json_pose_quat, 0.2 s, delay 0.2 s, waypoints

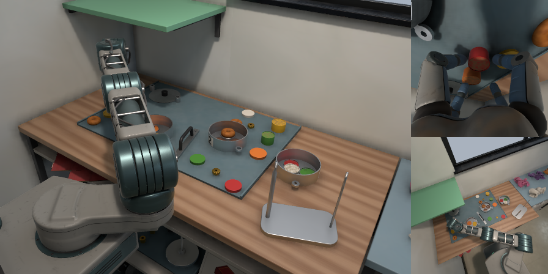R 585 358 50, 31 21 -93, 14 95 27, 79, tips 0 -50 157, 50 0 157, 0 49 158, -49 0 157. Base. Camera -223 -524 667, 70 46 -55, 56 -83 2
{"arm": {"position": [0.585, 0.358, 0.050], "rotation": [0.148, 0.092, 0.977, 0.122], "gripper": 0.079, "thumb": [0.000, -0.050, 0.157], "index": [0.050, 0.000, 0.157], "middle": [0.000, 0.049, 0.158], "ring": [-0.049, 0.000, 0.157]}, "base": [0.000, 0.000, 0.000]}

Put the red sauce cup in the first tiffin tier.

{"arm": {"position": [0.585, 0.359, 0.051], "rotation": [0.150, 0.092, 0.977, 0.123], "gripper": 0.071, "thumb": [0.000, -0.044, 0.157], "index": [0.044, 0.000, 0.157], "middle": [0.000, 0.043, 0.158], "ring": [-0.043, 0.000, 0.157]}}
